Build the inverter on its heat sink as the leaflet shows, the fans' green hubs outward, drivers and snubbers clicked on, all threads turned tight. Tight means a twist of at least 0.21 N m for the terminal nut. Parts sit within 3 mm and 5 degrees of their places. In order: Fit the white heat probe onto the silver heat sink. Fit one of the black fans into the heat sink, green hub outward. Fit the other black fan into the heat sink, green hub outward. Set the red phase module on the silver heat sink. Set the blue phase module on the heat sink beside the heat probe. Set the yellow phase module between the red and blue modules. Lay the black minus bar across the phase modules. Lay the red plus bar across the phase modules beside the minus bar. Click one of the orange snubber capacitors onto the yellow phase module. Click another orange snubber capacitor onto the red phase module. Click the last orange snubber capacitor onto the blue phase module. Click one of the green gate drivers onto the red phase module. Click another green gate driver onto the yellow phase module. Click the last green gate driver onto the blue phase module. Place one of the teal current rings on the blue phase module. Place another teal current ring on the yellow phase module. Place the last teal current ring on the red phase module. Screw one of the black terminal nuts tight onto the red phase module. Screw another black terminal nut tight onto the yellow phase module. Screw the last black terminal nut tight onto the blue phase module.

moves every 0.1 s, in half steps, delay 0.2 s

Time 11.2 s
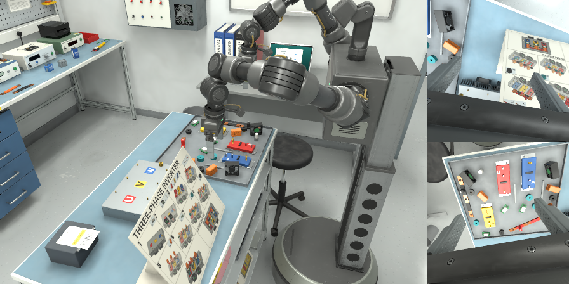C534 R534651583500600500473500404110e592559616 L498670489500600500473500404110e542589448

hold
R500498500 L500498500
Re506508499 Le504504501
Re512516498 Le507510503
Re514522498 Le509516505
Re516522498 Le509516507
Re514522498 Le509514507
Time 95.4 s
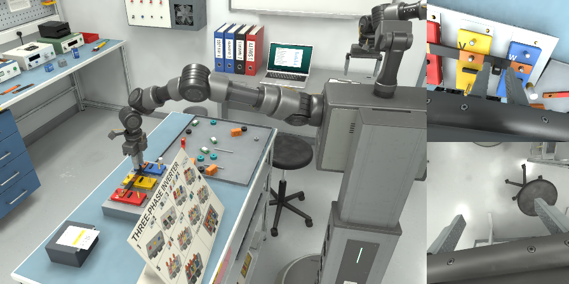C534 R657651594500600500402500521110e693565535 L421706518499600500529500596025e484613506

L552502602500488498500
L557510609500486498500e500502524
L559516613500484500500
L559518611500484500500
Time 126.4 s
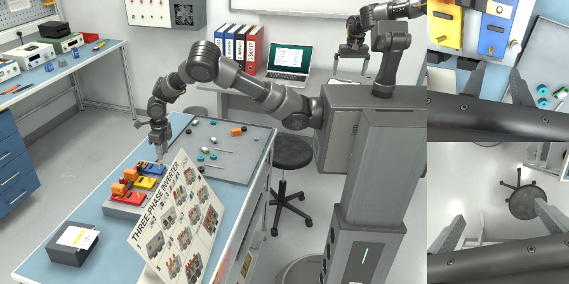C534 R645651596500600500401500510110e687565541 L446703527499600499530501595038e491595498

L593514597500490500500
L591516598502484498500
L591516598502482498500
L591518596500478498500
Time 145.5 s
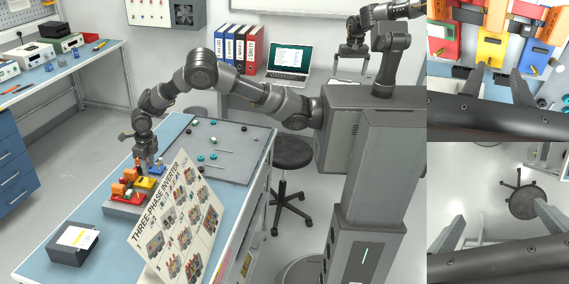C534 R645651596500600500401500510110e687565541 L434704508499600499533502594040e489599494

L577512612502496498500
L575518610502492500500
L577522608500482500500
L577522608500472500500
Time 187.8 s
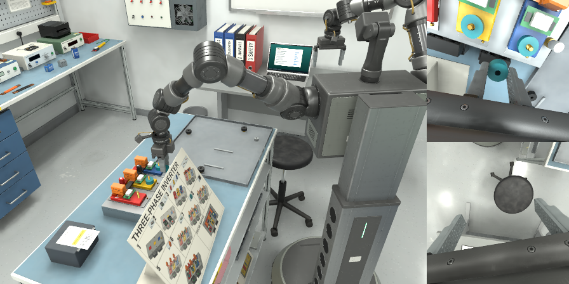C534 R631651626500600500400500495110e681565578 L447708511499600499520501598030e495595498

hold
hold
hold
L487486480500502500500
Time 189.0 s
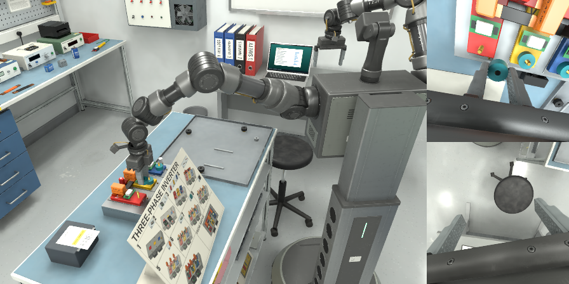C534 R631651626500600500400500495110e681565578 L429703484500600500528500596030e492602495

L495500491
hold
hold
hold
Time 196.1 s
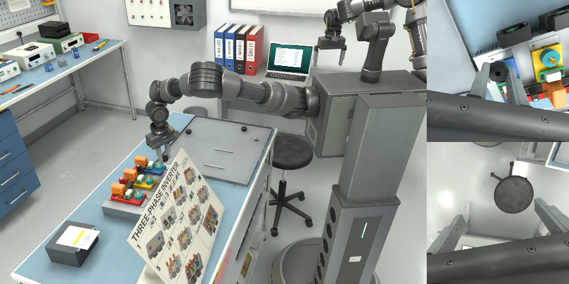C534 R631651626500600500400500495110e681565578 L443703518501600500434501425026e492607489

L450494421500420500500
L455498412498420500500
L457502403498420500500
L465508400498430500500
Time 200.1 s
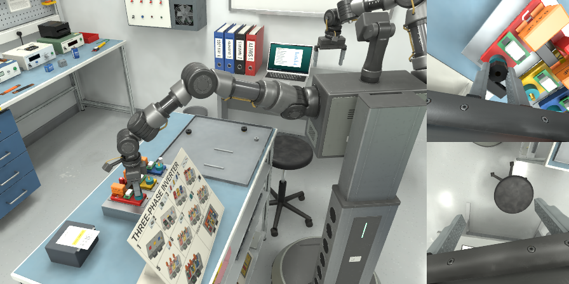C534 R631651626500600500400500495110e681565578 L426710479500600499489501599026e486611501

L498506498500618502500
L498506498500618502500
L498506498500618500500
L498506498500618500500
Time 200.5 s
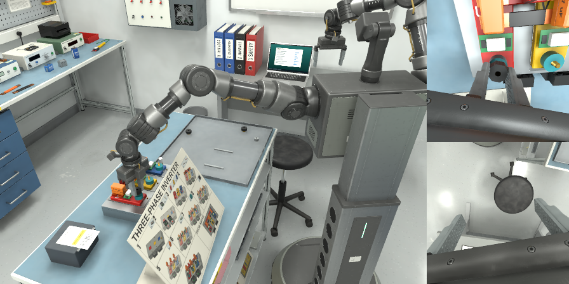C534 R631651626500600500400500495110e681565578 L426710479499600500566501575026e484613505

L498506498500618500500
L500506500500618502500e496506503
L500506500500620500500e501498496
L500506500500618500500e501500496
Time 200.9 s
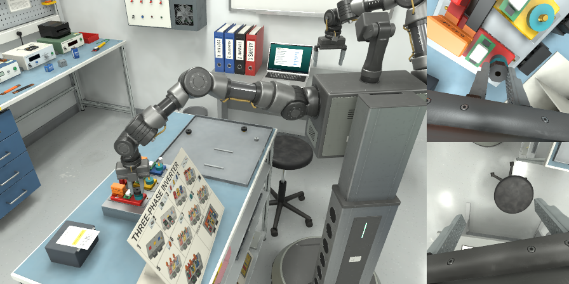C534 R631651626500600500400500495110e681565578 L426710479499600500600501503026e482617507

L500506500500618500500e499504496
L500506500500618500500
L502506500500618500500
L502506500500618500500
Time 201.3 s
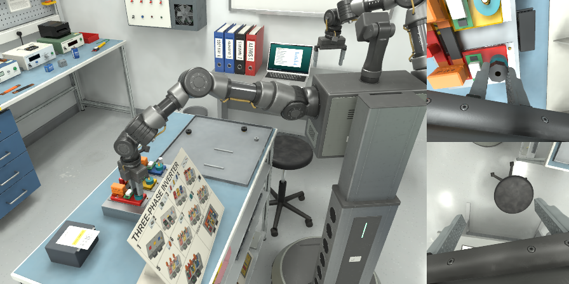C534 R631651626500600500400500495110e681565578 L425710479500600501570501429026e482616507

L502504500500604500500
L502504498500588500511
L502504498500552500500
L502504498500522500500
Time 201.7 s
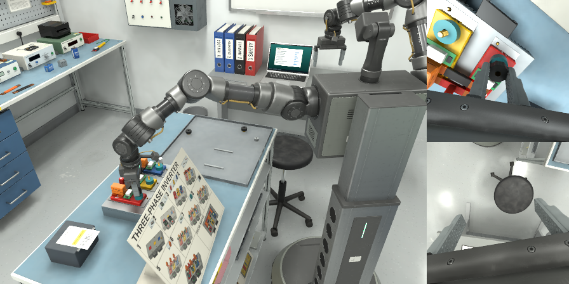C534 R631651626500600500400500495110e681565578 L425710479500600501501501400026e481620508

hold
hold
hold
hold
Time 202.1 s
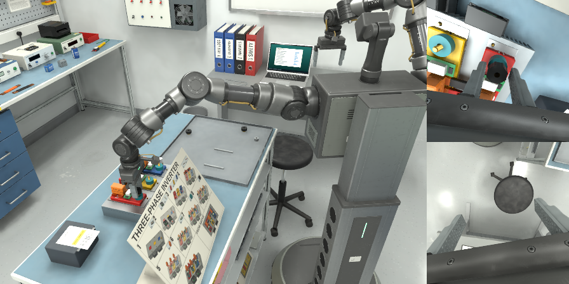C534 R631651626500600500400500495110e681565578 L425711479500600501485501401037e480622509

hold
L500500500500466500500
L500500500500430500500
L500500500500402500500
L502498500500388500500
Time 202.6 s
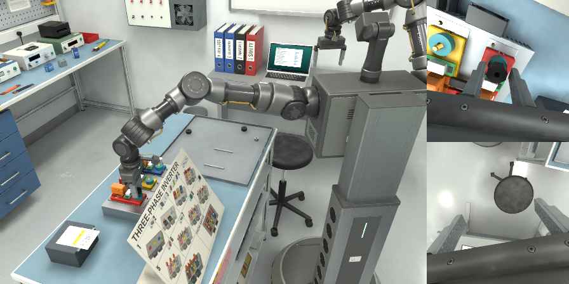C534 R631651626500600500400500495110e681565578 L425711479500600501493501400037e480622508

L500498500500382500500
L500498500500380500500
L500500500500378500500
L500500500500378500500
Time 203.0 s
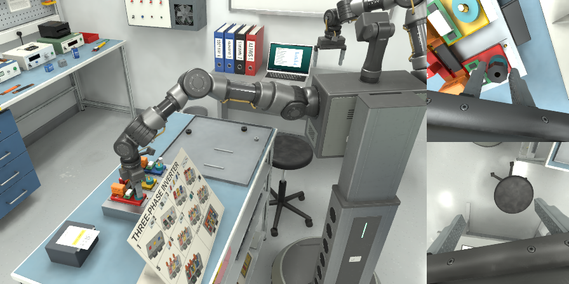C534 R631651626500600500400500495110e681565578 L425711479500600501571501430037e483616506

L500500500500378500500
L500498500500380500500
L502500500500380500500
L502498500498380500500
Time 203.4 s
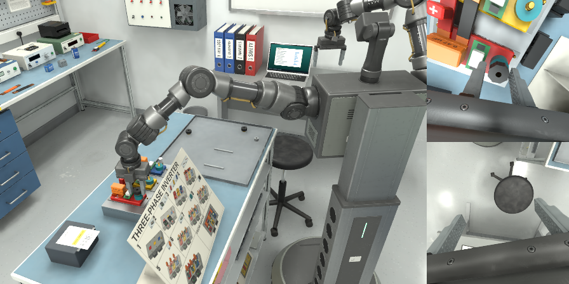C534 R631651626500600500400500495110e681565578 L425711479499600501600501509037e485612502

L500500500498378500500
L500498500500380500500
L500500500500380500500
L500500498500378500500
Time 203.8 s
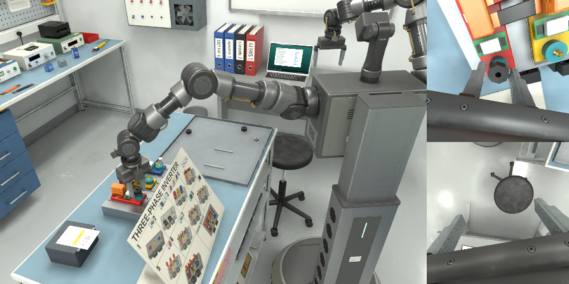C534 R631651626500600500400500495110e681565578 L425711479499600500566501575037e486611499

L500500498498378500500
L502498500500378500500
L502500502500380500500
L500500500500380500500
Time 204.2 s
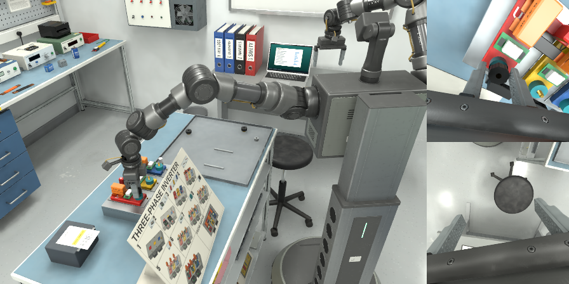C534 R631651626500600500400500495110e681565578 L425711479500600499476501597037e488613494

L500500500500378498500
L500500500500378498500
L500500502500378500500
L500500500498378500500
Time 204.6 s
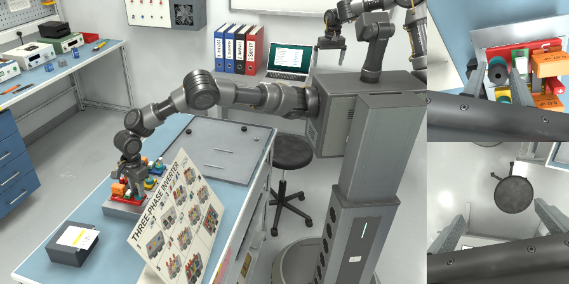C534 R631651626500600500400500495110e681565578 L425711479500600499416501554037e488616490

L502498500500378500500
L502500500500380498500
L500500500500380498500
L500500502500380500500
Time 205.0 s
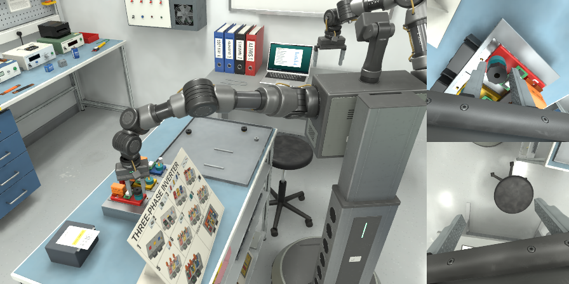C534 R631651626500600500400500495110e681565578 L425711479501600500404501471037e487621487

L500500502500378500500
L502500500500378500500e497514496
L502500500500378500500e500500498
L502498500500382500500e502492498
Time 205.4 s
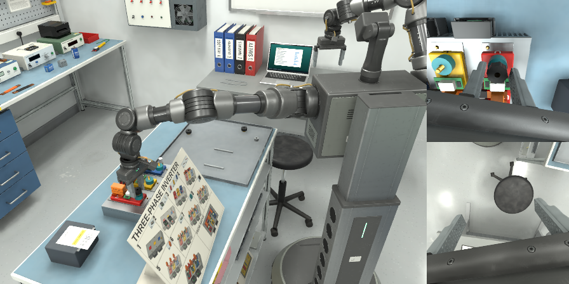C534 R631651626500600500400500495110e681565578 L425711479501600501459501409037e486628485

L500498500500392500500
L500500500500412500463
L500500500500448500500e500506498
L500500500500480500500
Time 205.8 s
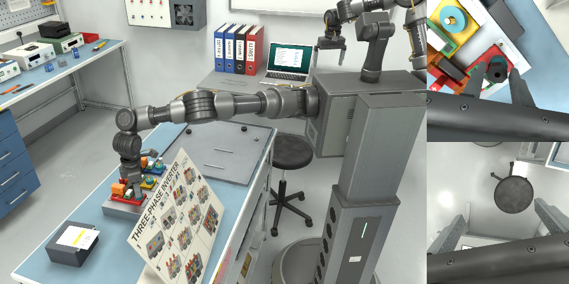C534 R631651626500600500400500495110e681565578 L426711479500600501547501412037e486629485

hold
hold
hold
hold
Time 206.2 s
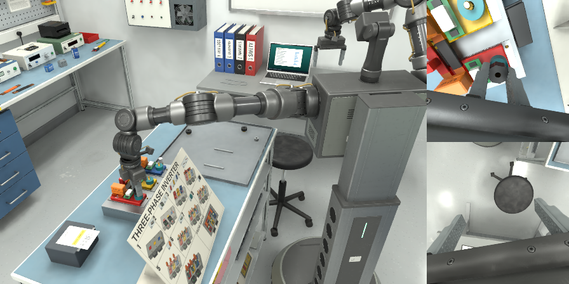C534 R631651626500600500400500495110e681565578 L425711479500600501560501420026e487629485

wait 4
L502498498500534500500
L502498498500570500500
L502498498500600500500
L502498498500612500500
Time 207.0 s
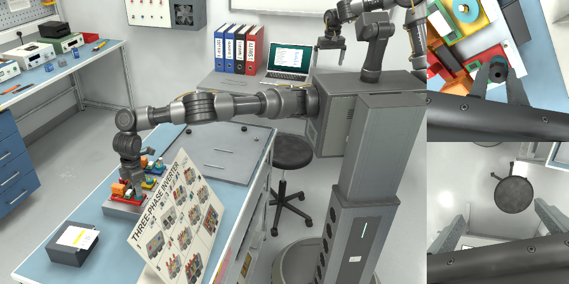C534 R631651626500600500400500495110e681565578 L425711479500600501548501412026e487629485

L502498498500620500500
L502498498500624500500
L502498498500622500500
L502498498500622500500
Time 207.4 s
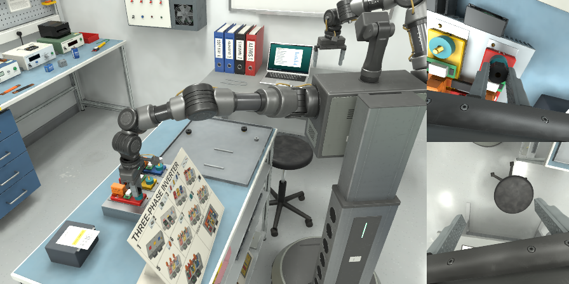C534 R631651626500600500400500495110e681565578 L425711479501600501461501408026e487622487

L502498498500624500500
L501498496500624500500
L501498496500622500500e502470524
L501498496500622500500
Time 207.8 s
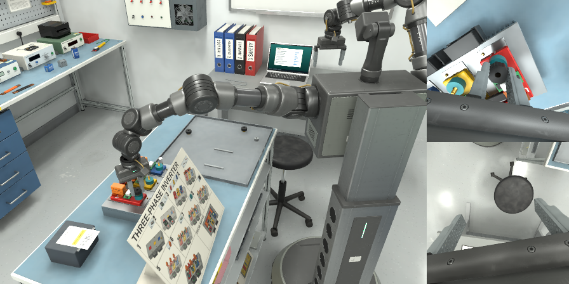C534 R631651626500600500400500495110e681565578 L426711479501600500405501470026e487617490

L501498496500622500500
L499498496500622500500
L499498496500624500500
L499498496500624500500
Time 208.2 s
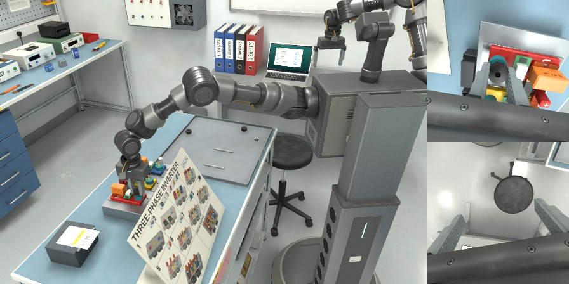C534 R631651626500600500400500495110e681565578 L426711479501600499410501543026e487613494

L499496496500622500500
L499496496500622500500
L499496496500622500500
L499496496500622500500
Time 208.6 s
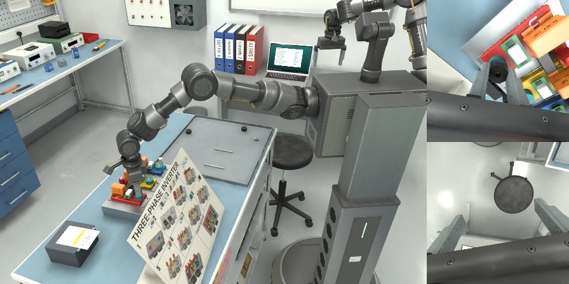C534 R631651626500600500400500495110e681565578 L426711479500600499474501597026e486611499

L499496496500622500500
L499496496500624500500
L500496498500622500500
L500496498500622500500
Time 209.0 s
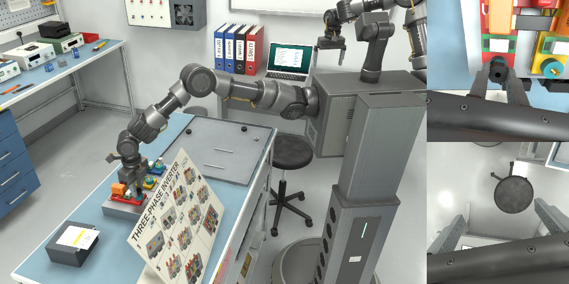C534 R631651626500600500400500495110e681565578 L426711479499600500557501582026e485612503

L500496498500622500500
L500496498500622500500
L500496498500622500500e496510501
L500496498500624500500e501500494
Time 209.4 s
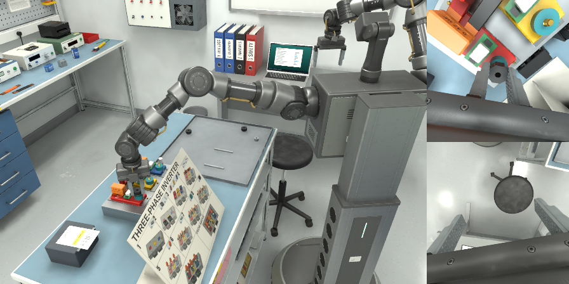C534 R631651626500600500400500495110e681565578 L425711479499600500599501511026e483615507

L502496498500622500500e501498494
L502496498500622500500
L502496498500622500500
L502496498500620500500
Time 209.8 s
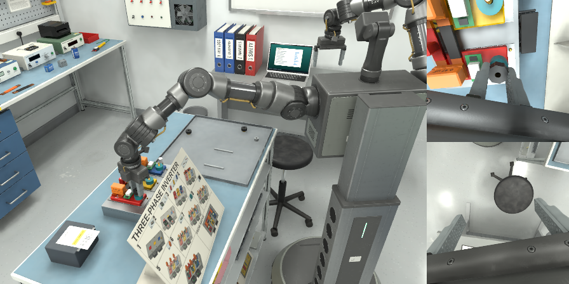C534 R631651626500600500400500495110e681565578 L425711479500600501572501431026e482616507

L502496498500606500500
L502496498500588500511
L502496498500552500500
L502494498500520500500
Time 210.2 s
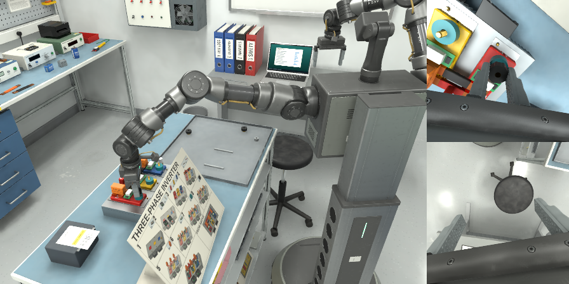C534 R631651626500600500400500495110e681565578 L425711479500600501501501400026e480621509

hold
hold
hold
hold
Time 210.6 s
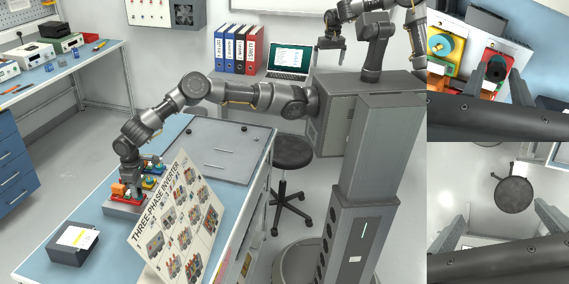C534 R631651626500600500400500495110e681565578 L426711479500600501486501401037e480622509

hold
L502500500
L502500502
hold
hold
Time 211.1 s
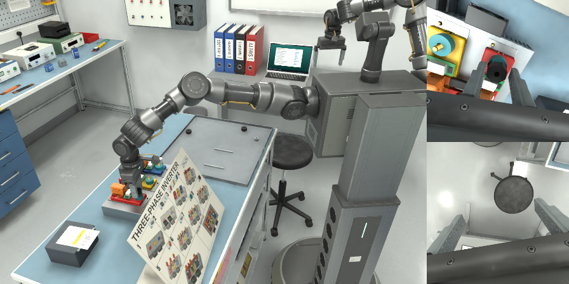C534 R631651626500600500400500495110e681565578 L426711479500600501486501401037e480622509

L500500500
hold
L500500500500496500500
L500500500500468500500
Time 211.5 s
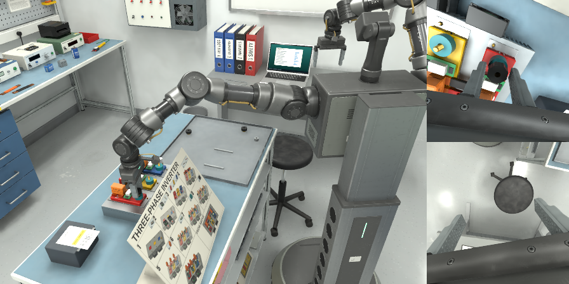C534 R631651626500600500400500495110e681565578 L426711479501600501486501401037e480622509

L500498500500432500500
L500498500500402500500
L500498500500386500500
L502498500500378500500
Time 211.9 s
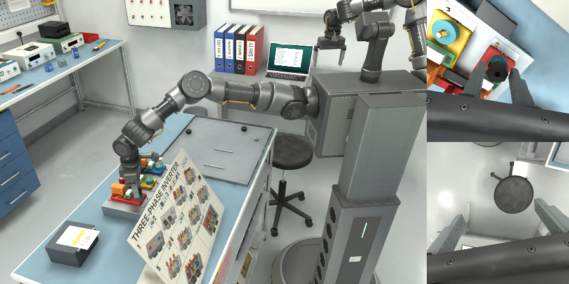C534 R631651626500600500400500495110e681565578 L425711479500600501527501404037e481620508

L502500500500376500500
L500500500500376500500
L500500500500376500500
L500498500500378500500
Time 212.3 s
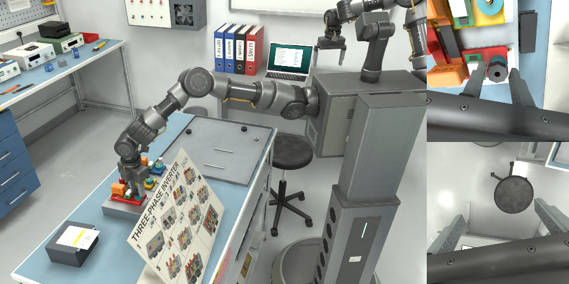C534 R631651626500600500400500495110e681565578 L426711479500600501586501449037e482616506

L500498500498376500500
L500498500498378500500
L500500498500378500500
L500500500500378500500
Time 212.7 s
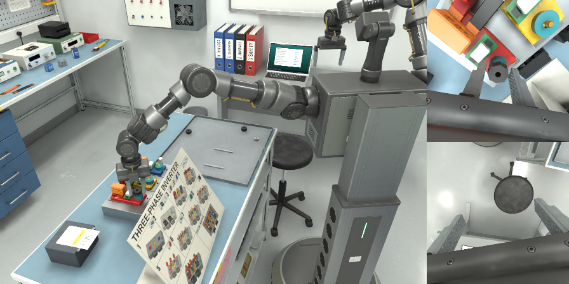C534 R631651626500600500400500495110e681565578 L425711479499600500594501534037e485612503

L500500498500378500500
L502498500498376500500
L502498500498376500500
L500498500500376500500e506512473
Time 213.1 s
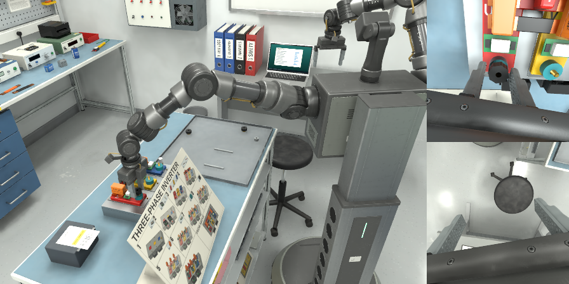C534 R631651626500600500400500495110e681565578 L425711479499600500535501594037e487611498

L500500500500378500500
L500500500500378500500
L500500500500378500500
L502500500500378500500
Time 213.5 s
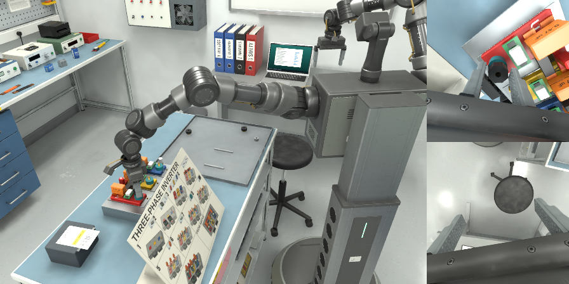C534 R631651626500600500400500495110e681565578 L426711479500600499450501586037e488613493

L502500500500378498500
L500500500500376498500
L500500502500376498500
L500500500500378500500
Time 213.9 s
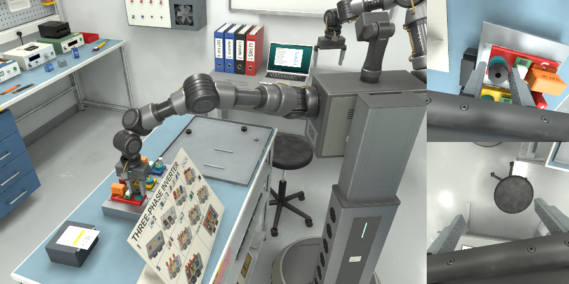C534 R631651626500600500400500495110e681565578 L426711479501600500401501516037e488618489

L500500500500378500500
L502498500500378500500
L502498500500380498500
L500500500500392498500e496518501
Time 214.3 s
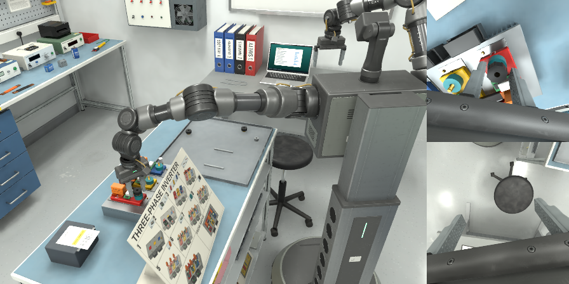C534 R631651626500600500400500495110e681565578 L425711479501600501424501435037e487624486

L500502502500412498463e498504502
L500500500500448500500
L502498500500480500500
L502498500500496500500
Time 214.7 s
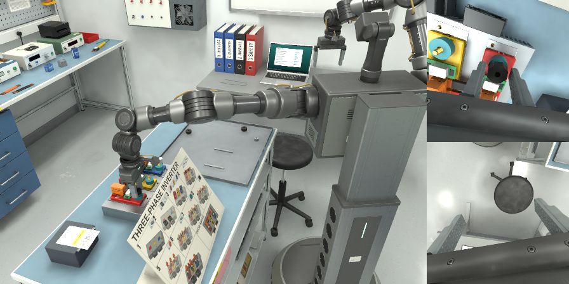C534 R631651626500600500400500495110e681565578 L426711479501600501485501401037e486628486

hold
hold
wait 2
L502500500500532500500
L502500500500566500500
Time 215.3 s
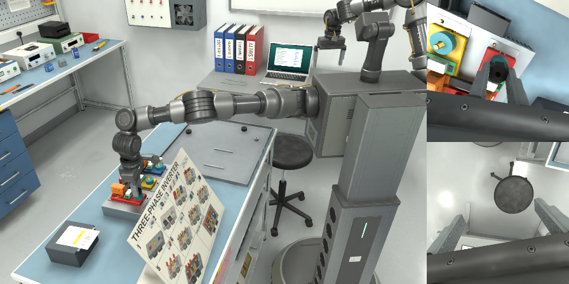C534 R631651626500600500400500495110e681565578 L425711479501600501489501401026e486628485

L502500500500594500500
L502498498500610500500
L502498498500616500500
L502498498500618500500
